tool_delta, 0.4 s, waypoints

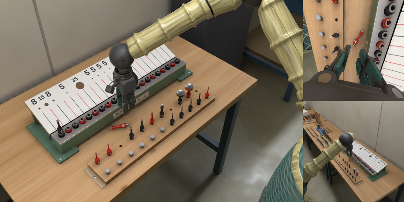R -95 910 905, 2 100 0, -52 0 85, 27. Base. Camera 1043, 0 70 71, 100 0 0

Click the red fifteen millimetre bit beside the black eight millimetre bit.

R500501602500498528500
